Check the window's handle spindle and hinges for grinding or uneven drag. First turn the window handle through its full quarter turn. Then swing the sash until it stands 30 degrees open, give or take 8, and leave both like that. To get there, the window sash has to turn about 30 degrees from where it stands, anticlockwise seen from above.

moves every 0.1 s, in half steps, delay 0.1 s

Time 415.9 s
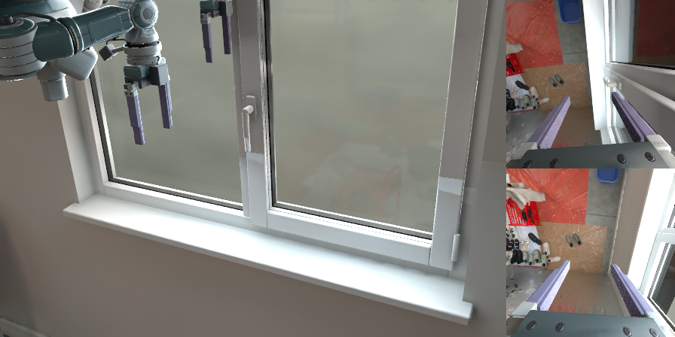C525 R448599503500600500547500588080e405545468 L475586600500600500547500588080e430531633

hold
R497502497 L502502501501496498500
R494502489500502500500 L504504500502490494500e497504503
R489504480500504500500 L506506500504484491500
R486506472500506500500 L509508499504476484500
R483508467500506500500 L510512498505470483500
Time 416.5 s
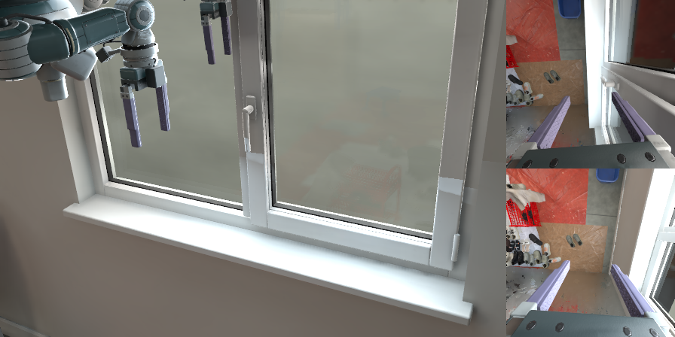C525 R446599500500600500548500588080e403545466 L476587601505600502539496592080e430532634

R480508464500506500500 L511512500506468481500
R479508461500506500500 L511512500506468481500
R479506461500508500500 L511510500507468479500
R479504461499508502500 L512512498506468481500
R479504461499506502500 L511512500506466481500
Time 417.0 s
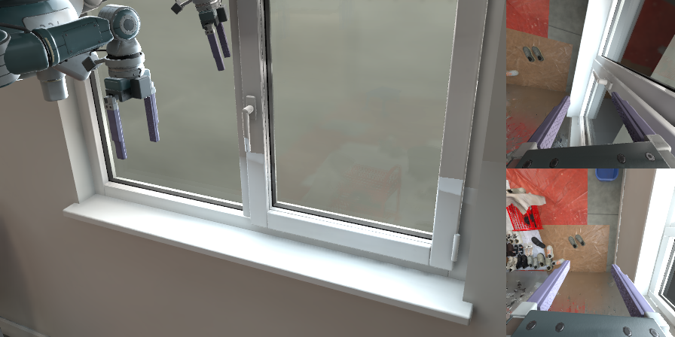C525 R441601490501600500554500584080e397547458 L479590600520597511510487599080e428530634

R479504461500506500500 L510512502506466481500
R479504461500506500500 L510512502507468479500
R479504463500508500500 L510512502507468479500e516576492
R479504463500508500500 L510512502506466481500
R479502461500506500500 L510510502506466481500
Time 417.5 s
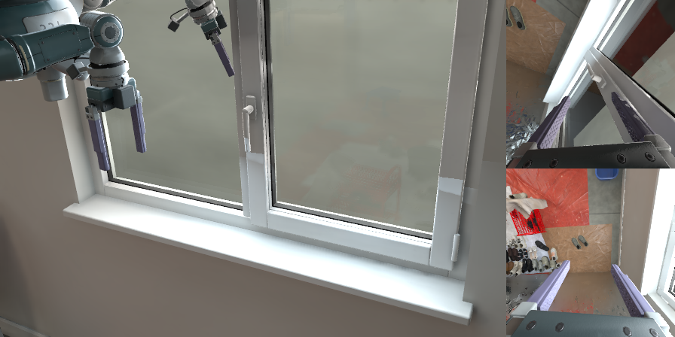C525 R436602481500600500559500581080e390547451 L482593601532592524479483596080e431540633

R481502462499506502500 L509510504507466479500
R479502461499506502500 L509510504507468479500e516536476
R479502461500506500500 L507512503506468481500e516528478
R479502461500508500500 L507512503506468481500e519520475
R479502463500508500500 L507510503507468479500e520510478
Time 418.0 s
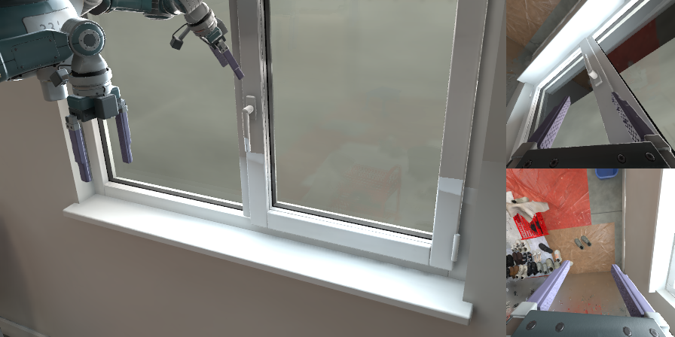C525 R430603470500600500564500577080e381547444 L484596602538583540446485583080e436555627

R479500463499506502500 L508510506507466479500e524492480
R479500461499506502500 L507510505506468481500e526480480
R479502461500508500500 L506510507506468481500e526476478
R479502461500508500500 L504512506506468481500e527476477
R480500464498506499500 L505510509506468481500e525480476
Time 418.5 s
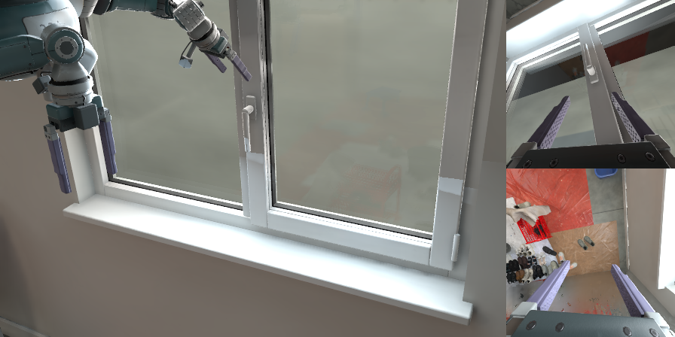C525 R425603460500600500568500573080e373547440 L486598603538573556422492563080e443551621

R483500467498506499500 L505508509505470483500e523482475
R486500472 L502506510504476486500e517486481
R491500479500504500500 L500504506504484491500e512488486
R494500489 L498504504502492494500
R498500495 L500502500501496498500
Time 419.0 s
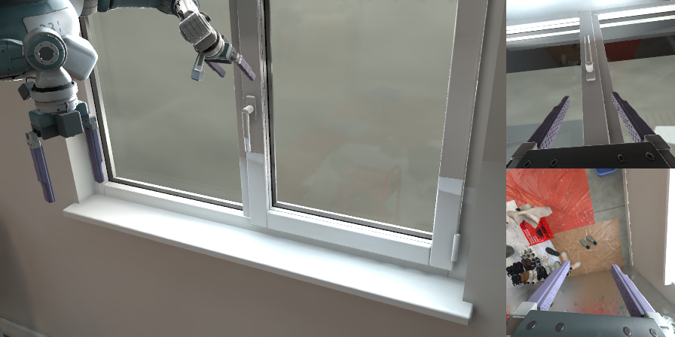C525 R422603454501600500571500570080e368546438 L487600605535567566412500547080e447548617

hold
L500500500
hold
hold
R500506500e502506501 L500506500e499506502
R500516500e502518501 L500516500e499516502
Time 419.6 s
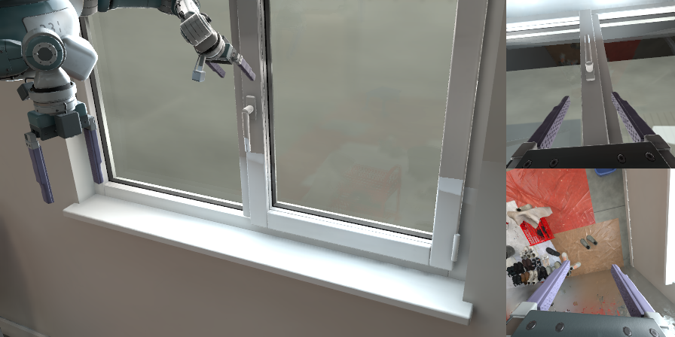C525 R422603453501600500571500570080e368547438 L487600605534567566411500546080e447548616

R500528500e502530501 L500528500e499528502
R500538500e500538500 L500540500e500538500
R499550502e500544500 L500550500e500544500
R497556501e500548500 L500554500e500548500
R498552499e500548500 L500552500e500548500
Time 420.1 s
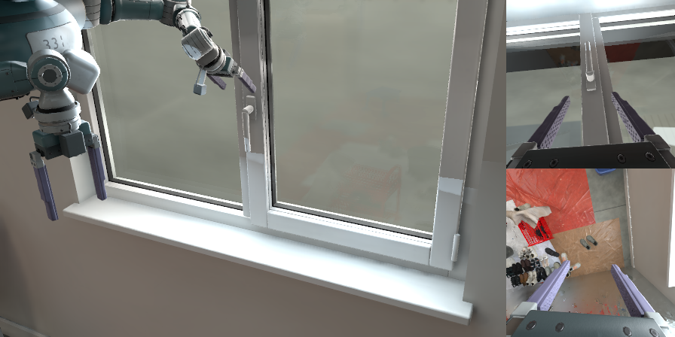C525 R422613454500600500571500570080e368554438 L487610605534567566411500546080e447556616

R500546500e502546501 L500546500e499546502
R500542500e502544501 L500542500e499544502
R500544500e502546501 L500544500e499544502
R500546500e502546501 L500546500e499544502
R500544500e502542501 L500542500e499542502
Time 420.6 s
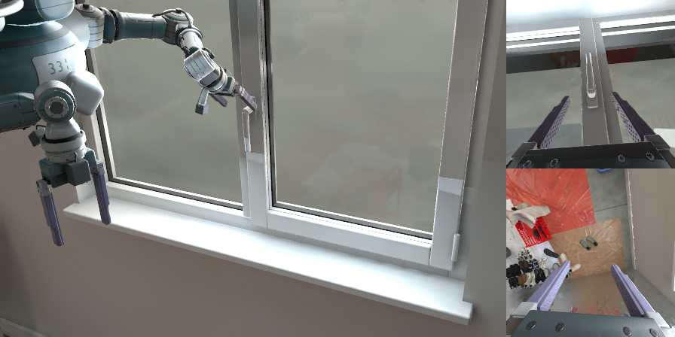C525 R422625454500600500571500570080e368566438 L487622605534567566411500546080e447568616

R500540500e502540501 L500540500e499540502
R500540500e500540500 L500542500e499540502
R500540500e502540501 L500540500e499540502
R500538500e502540501 L500538500e499540502
R500538500e502540501 L500538500e499540502
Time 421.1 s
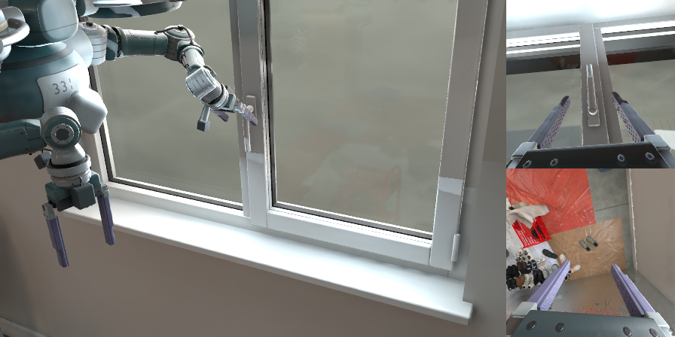C525 R422636454500600500571500570080e368579438 L487633605534567566411500546080e447580616

R500540500e502540501 L500540500e500540500
R500540500e502538501 L500538500e500538500
R500538500e502536501 L500536500e500536500
R500534500e500536500 L500534500e499534502
R500534500e500536500 L500536500e499534502
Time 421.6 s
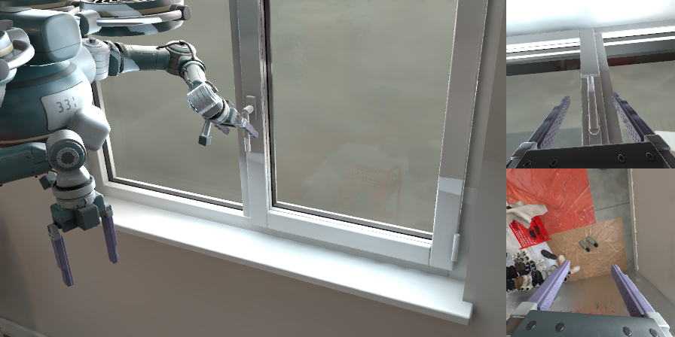C525 R422645454500600500571500570080e368587438 L487642605534567566411500546080e447588616

R500534500e500536500 L500536500e500536500
R500532500e502534501 L500532500e499534502
R500524500e503528499 L500524500e499530502
Re503518499 Le499520502
hold
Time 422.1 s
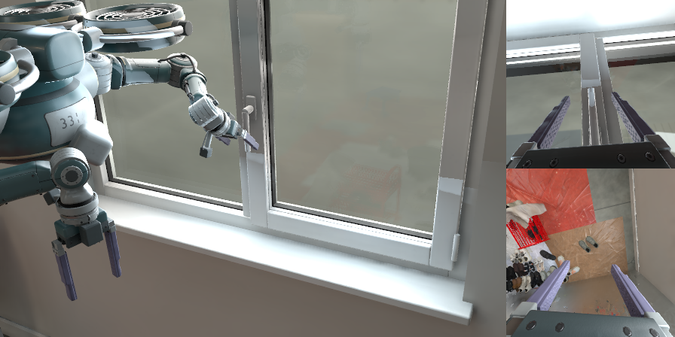C525 R422653454500600500571500570080e368595438 L486650605534567566411500546080e447597616

R501500498
hold
hold
hold
L505516513500500500460
L511530526500500500460
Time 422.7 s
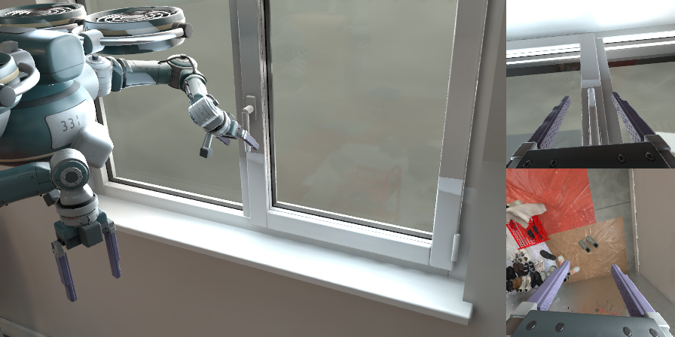C525 R422653453501600500571500570080e368596438 L487650605534567566411500546080e447598616

L515538537500500500460
L517538537
L516532535
L513524527500502500460
L511514520500502500460
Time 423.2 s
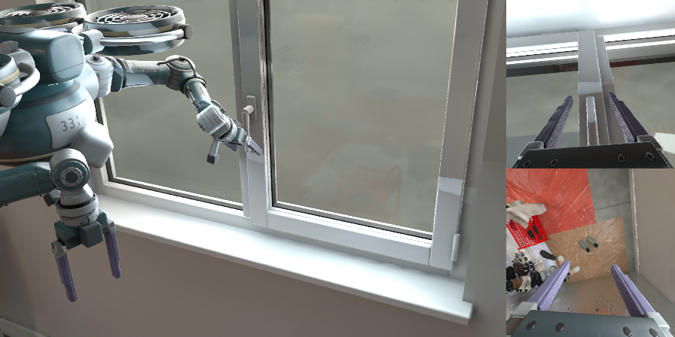C525 R422653453500600500571500570080e368596438 L490658613534567566411500546065e445599619

L510508513500500500460
L507502505498500499460
L504500502500500500462
L500500500500500500500
hold
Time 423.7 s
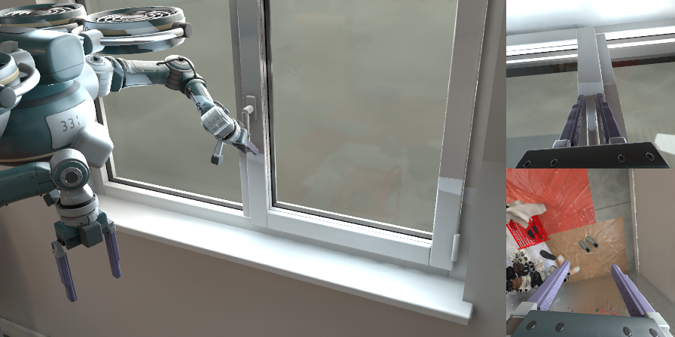C525 R422653453501600500571500570080e368596438 L492660616534567566411500547020e444599620

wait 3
L502502496
hold
R500500500
hold
hold
L507502494496500494500
L515502491491500485500
L523500486487502475500
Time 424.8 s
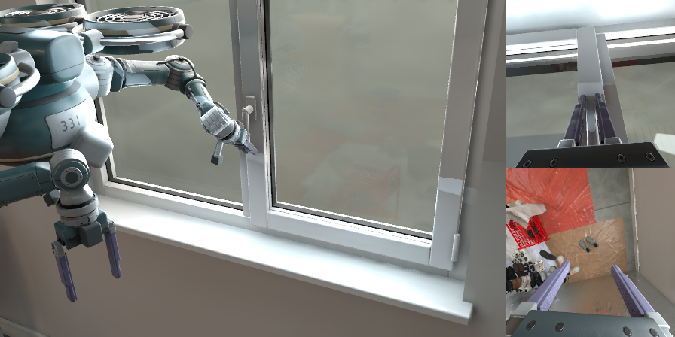C525 R422653454500600500571500570080e368596438 L492660616535567566411501546017e444600620

L534498480480502464500
L543496475476502458500
R503498499500500500500 L546492474475502455500
L548490474474502452500
L548486474474502452500
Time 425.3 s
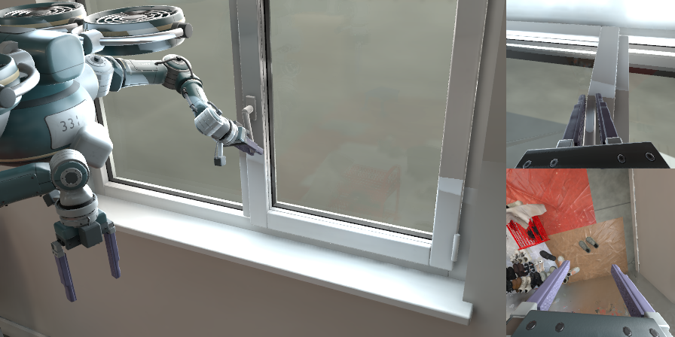C525 R421653454500600500571500570080e368596438 L498659613553563557416532543019e441600623

L550480473474502452500
L555474471474504452500
L555468471474504452500
L553464472476502453500
L549462475477502456500
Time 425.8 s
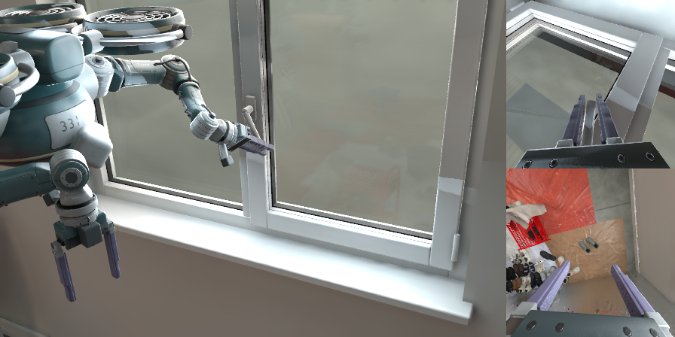C525 R421653454500600500571500570080e368596438 L506656609570553547430561536020e440600624

L545462475480502459500e498512499
L542460478481502462500e488528504
L542458478481502462500e481542505
L539454479480502459500e474550504
L539448479479502457500e471556501
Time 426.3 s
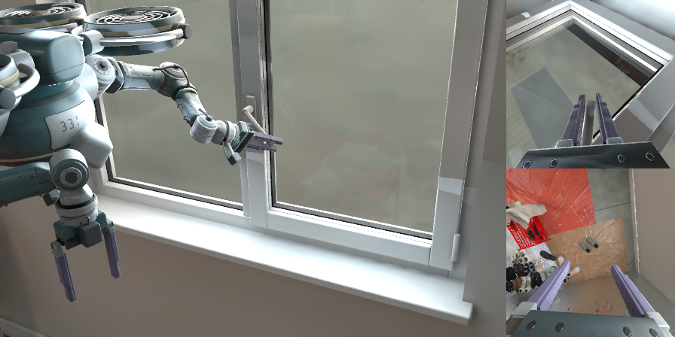C525 R421653454500600500571500570080e368596438 L513650605584537540451583525020e437608625

L537444479478502454500e467562495
L534440480476502453500e463566489
L531436483476502453500e462570482
L526434485477502451500e459572474
L523432486477502451500e457574463
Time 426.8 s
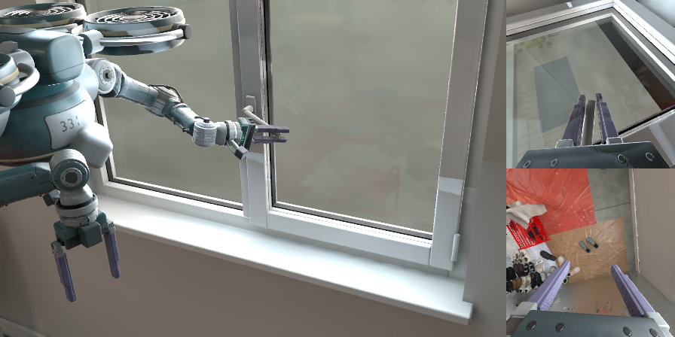C525 R421653454500600500571500570080e368596438 L518641602591518536476596511020e430620623

L518430488477502451500e455576451
L513428490477502451500e454578433
L510430496479502452500e454572418
L506434500480502455500e459562405
L504442502483502463500e469548407
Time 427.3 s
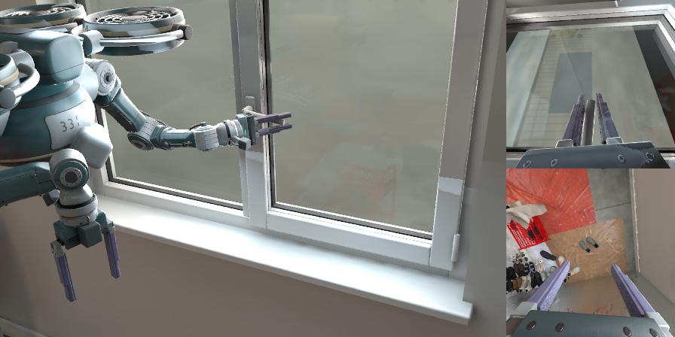C525 R421653454500600500571500570080e368596438 L521629601593494535508600495020e419639610

L503448503488500471500e480532418
L502468501498500490500e488518441
L502482501508500508500e494506472
L503486499510500513500
hold
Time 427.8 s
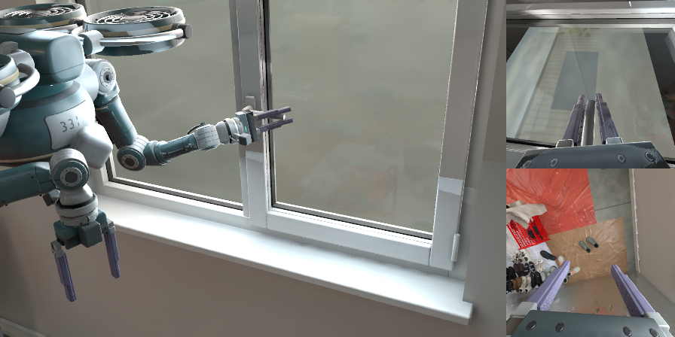C525 R421653453500600500571500570080e368596438 L521627601593493535510599493019e414646593

L500484500
hold
hold
R502500501 L499486497503500499500
L496488490504498502500
L488488476505496504500
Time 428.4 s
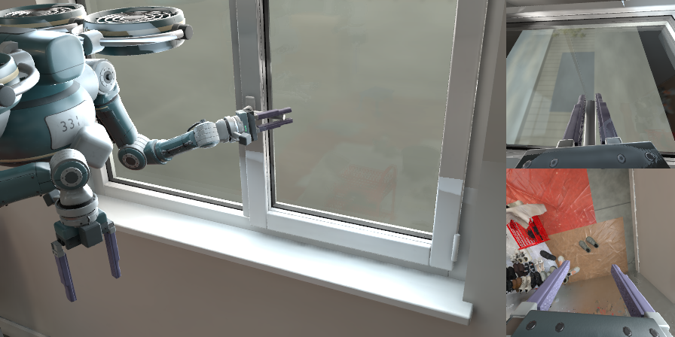C525 R421653453500600500571500570080e368596438 L521627600593495535508600495018e414646594

L483490463504494506500
L479492446504492506500
L475492435504490506500
L475494425503488503500e501500435
L476494423502486501500e504494434
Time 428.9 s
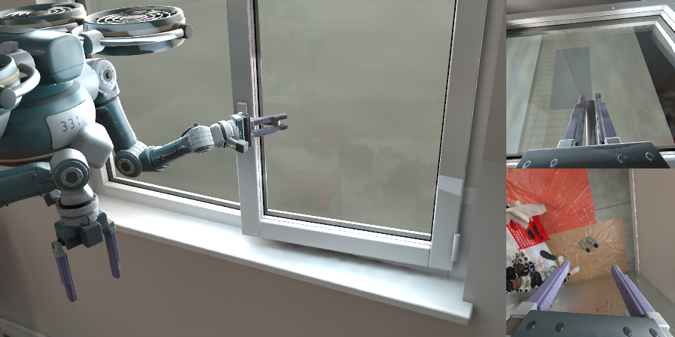C525 R422653453500600500571500570080e368596438 L516627588590500543501600499017e414647584

L480494422500486500500e506490433
L481494421500486500500
L485494418500488500500
L487496417500488500500
L492496416500488500500
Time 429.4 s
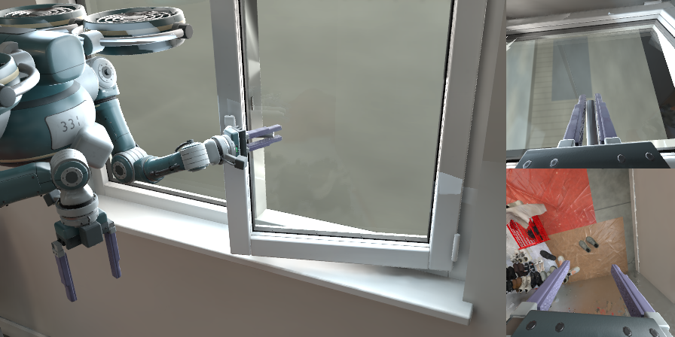C525 R422653454500600500571500570080e368596438 L512627569584500555500600500017e416644566

L493496417498488499500e532458444
L497496425498490499500e538456455
L498494438501490498500e540454462
L499494456501492498500e531460472
L499494471e519472480
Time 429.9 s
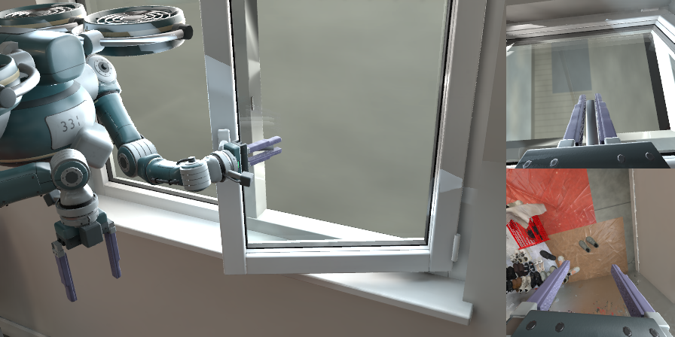C525 R422653454500600500571500570080e368596438 L511627550577500564500600500017e425633552

L500494485e508486490
L499494493500500500500e502496496
hold
hold
hold
L499498497500500500540
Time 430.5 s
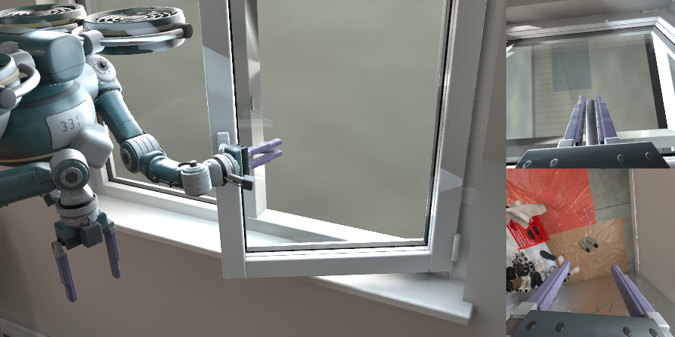C525 R422653454500600500571500570080e368596438 L511627548576500565500600500017e428629550

L499498497500502500540
L499498497500502500540
L499500497500502500540
L499504497500500500540
L500504496500502500540
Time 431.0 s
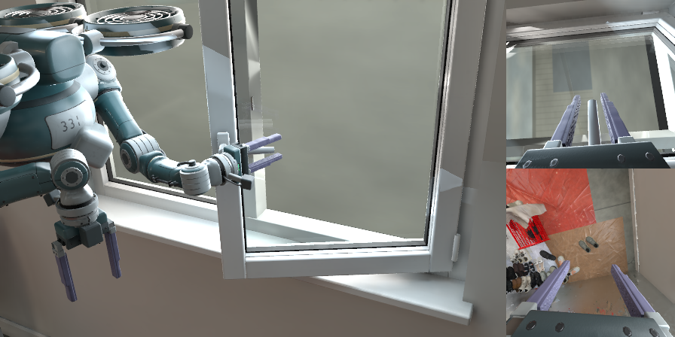C525 R422653454500600500571500570080e368596438 L511627547577499564501600500047e427629550

L502502486500506500533
L505502472500512500500
L506500455500518500500e500500500
L505500441500524500500
L504500434499526502500
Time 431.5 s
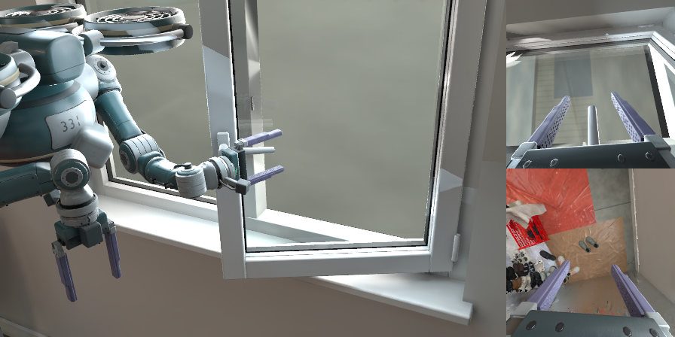C525 R422653454500600500571500570080e368596438 L512627540583499556501600500080e427629549

L503502436499526502500
L502500449500520500500
L501502466500512500500
L501500483500506500500
hold
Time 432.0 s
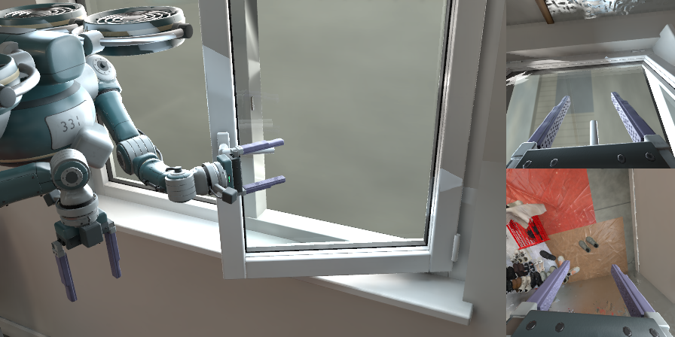C525 R422653454500600500571500570080e368596438 L512627527591500541501600499080e426628547

hold
L500500500
hold
hold
hold
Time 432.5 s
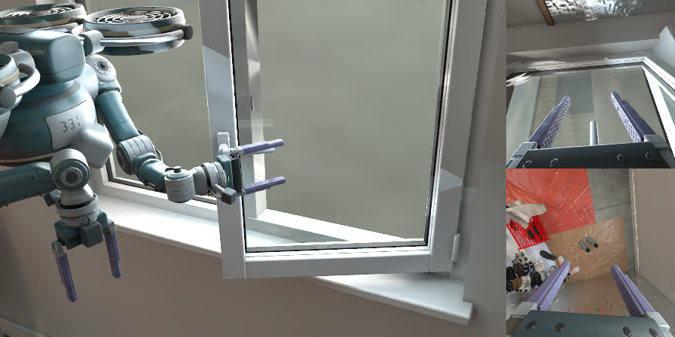C525 R422653454500600500571500570080e368596438 L512627527591500541501600499080e425629548

hold
hold
hold
hold
hold
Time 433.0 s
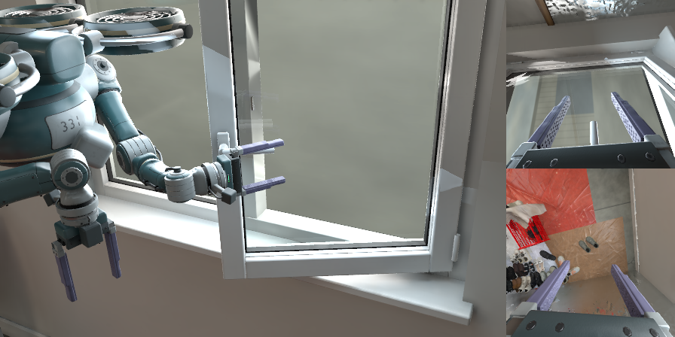C525 R422653454500600500571500570080e368596438 L512627527591500541501600499080e425629548

done
